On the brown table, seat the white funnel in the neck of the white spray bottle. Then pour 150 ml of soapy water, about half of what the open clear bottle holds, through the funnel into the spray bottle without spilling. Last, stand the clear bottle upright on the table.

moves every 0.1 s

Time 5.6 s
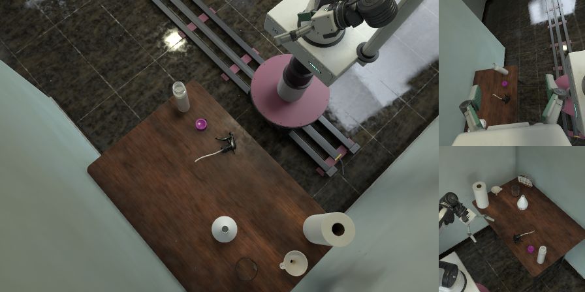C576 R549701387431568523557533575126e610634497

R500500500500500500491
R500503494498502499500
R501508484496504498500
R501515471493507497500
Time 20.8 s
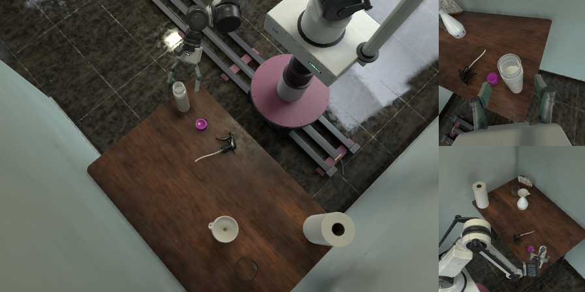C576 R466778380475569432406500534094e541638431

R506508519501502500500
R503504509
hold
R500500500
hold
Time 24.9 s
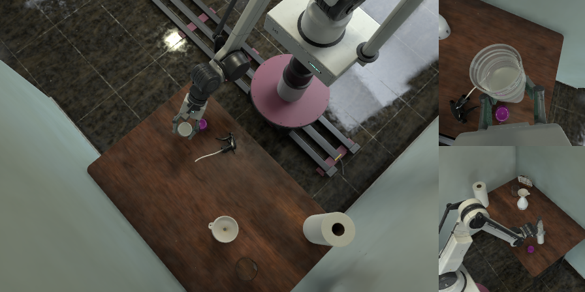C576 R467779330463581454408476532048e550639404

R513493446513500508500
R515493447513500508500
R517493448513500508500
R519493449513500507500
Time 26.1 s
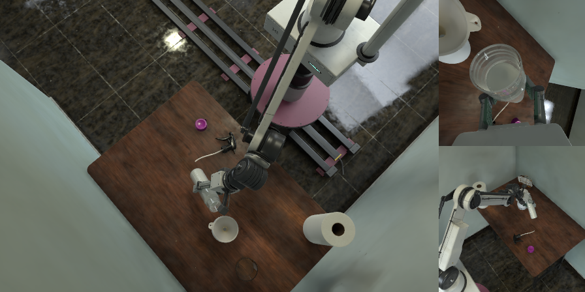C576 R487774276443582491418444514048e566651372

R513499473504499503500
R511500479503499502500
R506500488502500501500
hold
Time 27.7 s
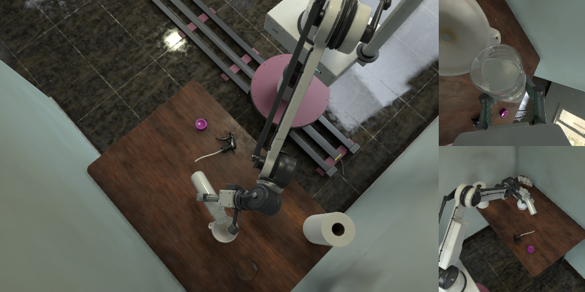C576 R489771272431571512428431497048e570660361

R499494503511501506500
R499494502510501505500
R499494501508500505500
R500495501507500504500
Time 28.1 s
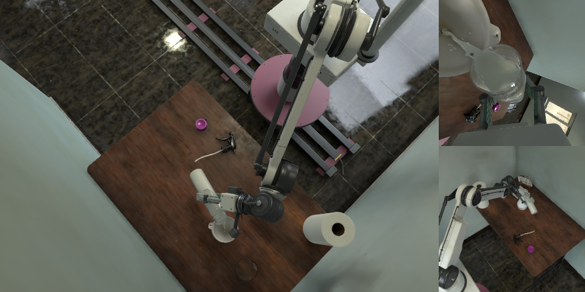C576 R488769273427565520432427489048e571663358

R500496501506500503500
R500496500505500503500
R500497500505500502500
R500496500504500502500
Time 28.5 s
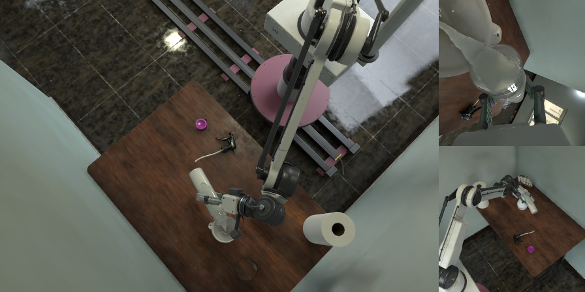C576 R488768273425561524435426484048e571665356

R500497501503500502500
R500497500502500502500
R500498500502500501500
R500498500502500501500
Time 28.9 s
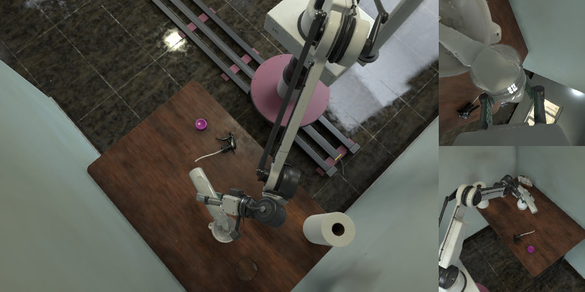C576 R488768273424559526436425482048e571666356

R500498500502500501500
R500498500502500501500
R500499500502500501500
R500499500
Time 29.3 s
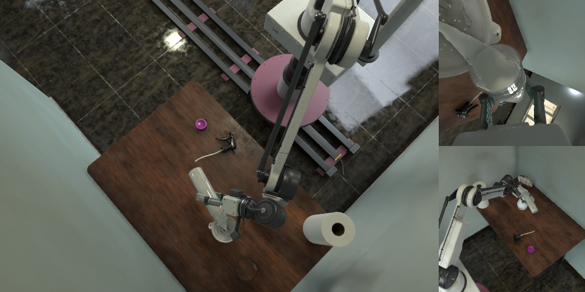C576 R488767273423558527437425480048e571666355

R501498500501500501500
R501498500501500501500
R501498500502500501500
hold
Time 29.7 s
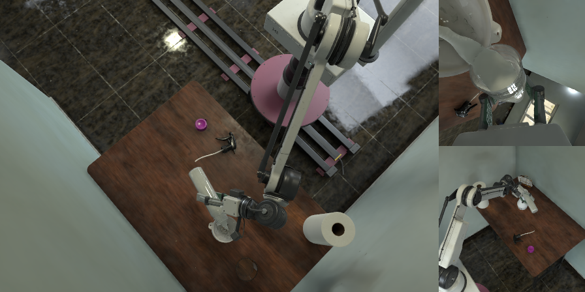C576 R488767273423557528437425479048e571667355

R500499500
R500499500501500501500
R500498500
R500498500502500501500
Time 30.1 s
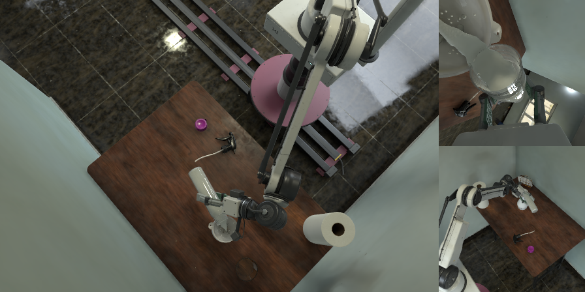C576 R488767273422556529438425478048e572667354

hold
hold
R500499500501500501500
hold
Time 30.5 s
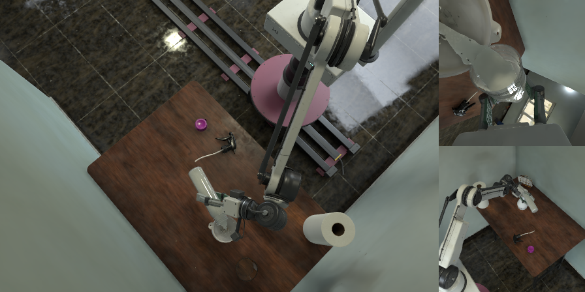C576 R488766273422555529439424477048e572668354

R501498500502500501500
hold
hold
R500499500501500501500
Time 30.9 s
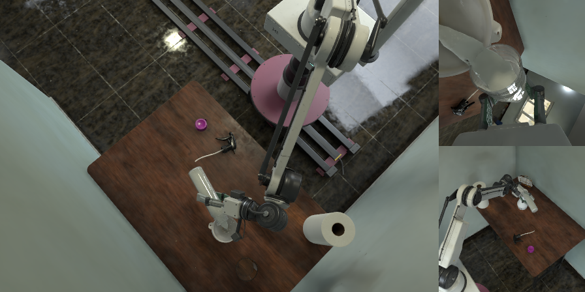C576 R488766273421554530439424476048e572668354

hold
R500499500501500501500
R500499500501500500500
R500498500502500500500
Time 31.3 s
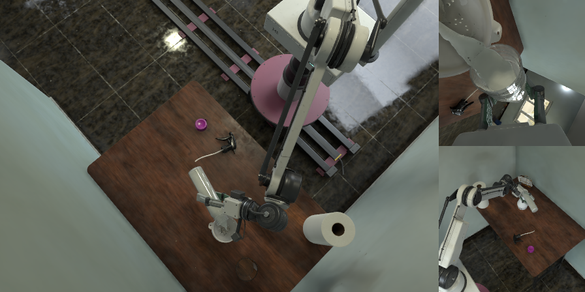C576 R488766273421553531440424475048e572668353

hold
R500499500501500501500
hold
hold
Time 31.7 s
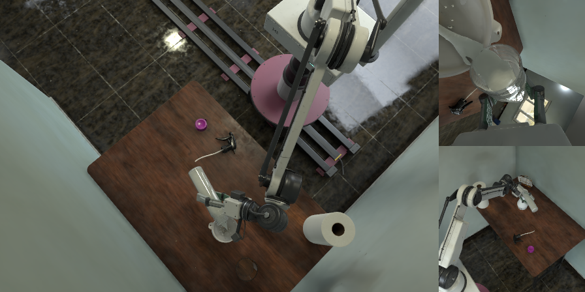C576 R488765273421552532440424474048e572669353

hold
hold
hold
hold
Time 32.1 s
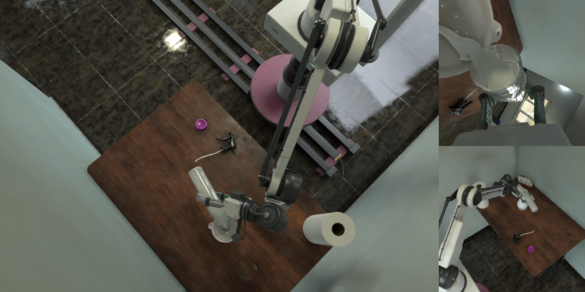C576 R488765273421552532440424474048e572669353

R500502500497500498500
R501505500493500496500
R501508500489500494500
R501509500486500492500
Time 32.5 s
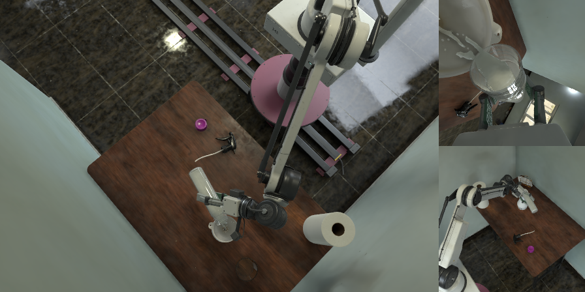C576 R488768273423558526436425481048e571667355

R501510499483500490500
R501510498482500490500
R502510497482500490500
R502509495482500490500
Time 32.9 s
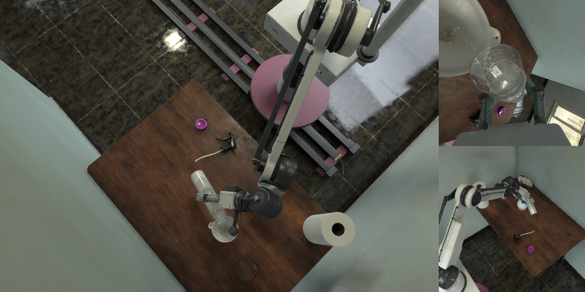C576 R489771272431572512428431497048e570661360

R503507495483500490500
R503505495484500491500
R502503497487499493500
R500502501489499494500
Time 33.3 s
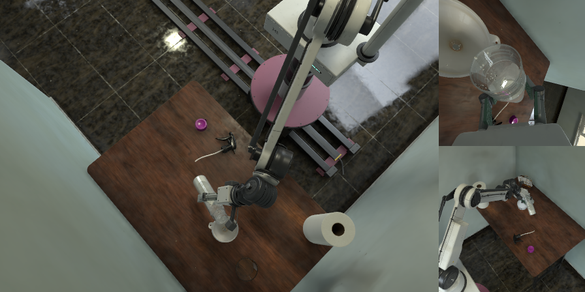C576 R490773270439579497421440510048e569656365

R493500515491500495500
R486500529492500495500
R480501542492500495500
R477503550491500495500
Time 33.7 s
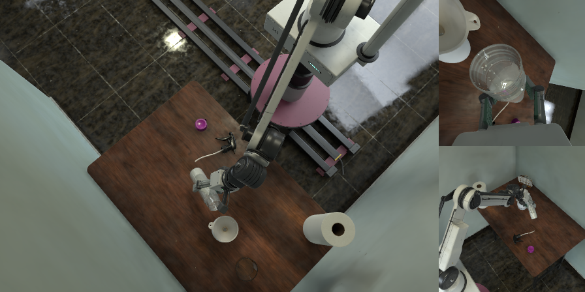C576 R484774281444582488417446516048e566650372

R476505553489500494500
R477505554488500493500
R477505554488500493500
R477505554487500493500
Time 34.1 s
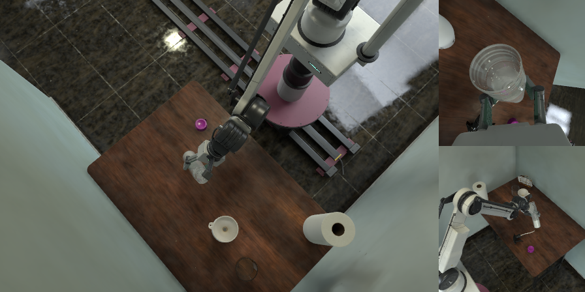C576 R476776300451584475413456523048e561643385

R478505555487500492500
R479506555486501492500
R481506556486501492500
R484506556486500492500
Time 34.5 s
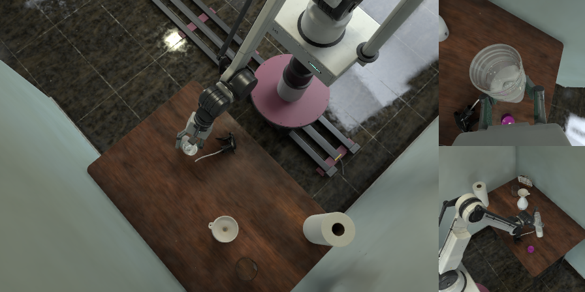C576 R469778320459582460410470530048e555640396

R487505558486500492500
R489505558486500492500
R491505558487500493500
R493505558488500493500
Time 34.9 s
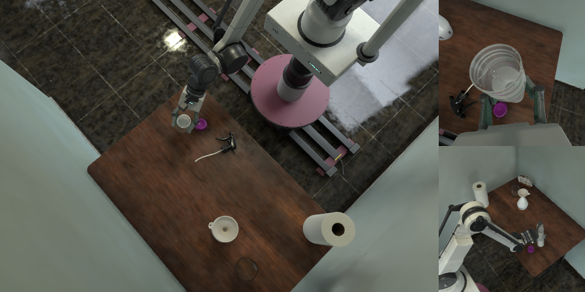C576 R465780341467577446407484534048e547639408

R493506558489500493500
R493507557489500493500
R493511553490500494500
R495514547492500495500
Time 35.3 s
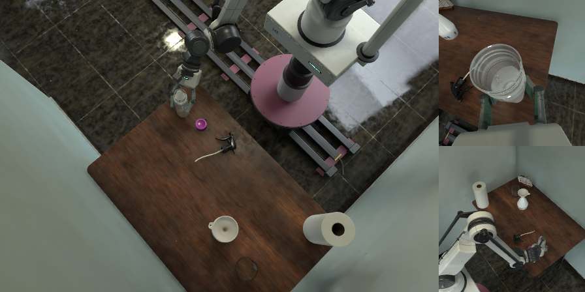C576 R463783361473571436407496536048e539641419

R496520536495500497500
R497523525497500498500
R498522514
R499518506
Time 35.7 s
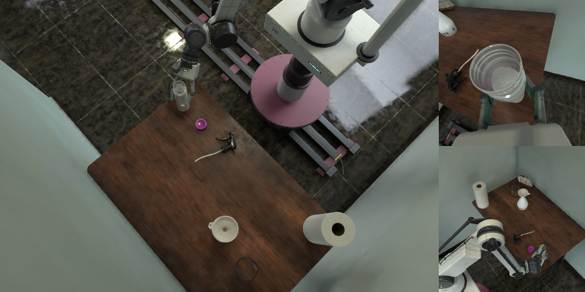C576 R462791370474569433407500536048e529648423

R500511502
hold
hold
hold
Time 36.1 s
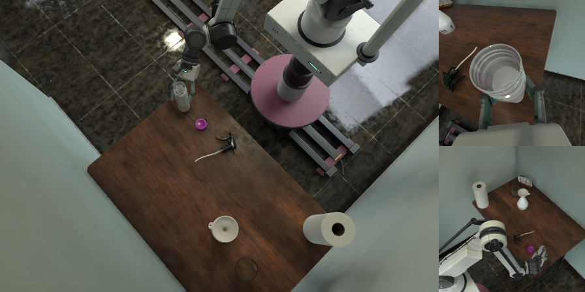C576 R462793370474569433407500536048e527650423

hold
hold
hold
hold
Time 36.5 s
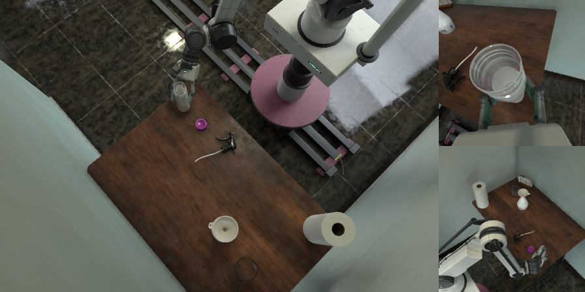C576 R462793370474570433407500536048e527650423

hold
R500500500500500500540
R500500500500500500540
R500500500500500500540
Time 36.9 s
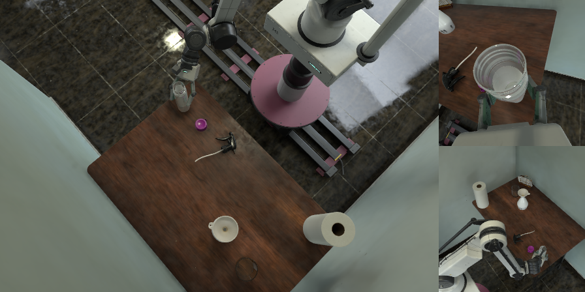C576 R462793370474569433407500536063e527650423

R500500500500500500540
hold
hold
hold
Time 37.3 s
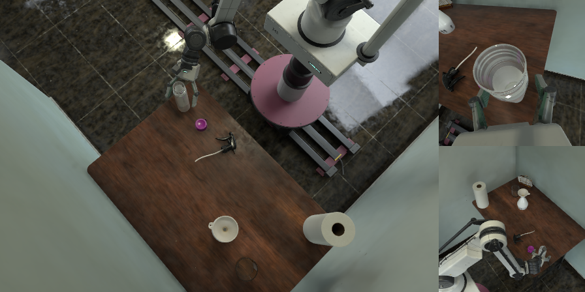C576 R462793370474570433407500536096e527650423

hold
R502497503
R504491509
R507482517
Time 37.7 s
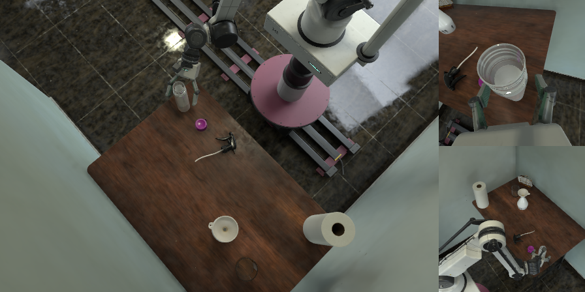C576 R463791372474570433407500536096e528649424

R509474524
R510471528
R510471529
R510474526
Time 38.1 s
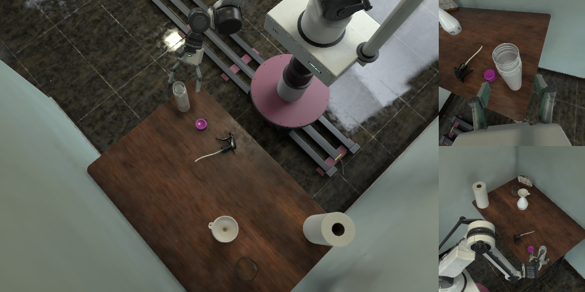C576 R467781381474570433407500536096e537641431

R508477522
R506484516
R503491508
hold
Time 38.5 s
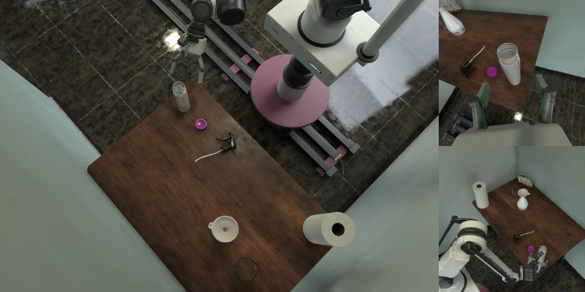C576 R469776386474570433407500536096e544635435

hold
hold
hold
hold
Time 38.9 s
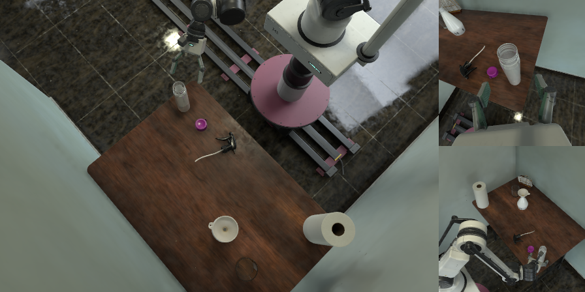C576 R469776386474569433407500536096e544635435

hold
hold
hold
hold
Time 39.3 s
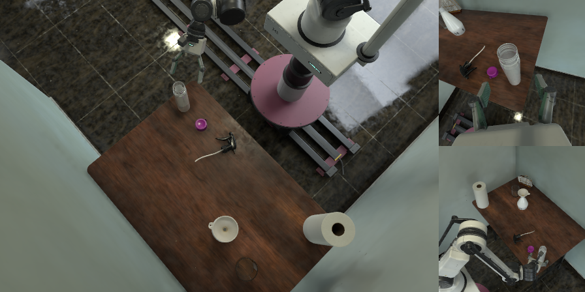C576 R469776386474569433407500536096e544635435

hold
hold
hold
hold
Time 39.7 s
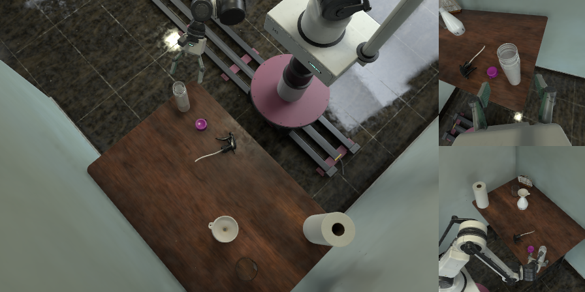C576 R469776386474569433407500536096e544635435

hold
hold
hold
hold
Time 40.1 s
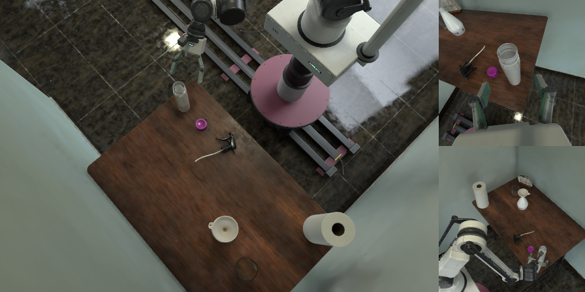C576 R469776386474569433407500536096e544635435

done
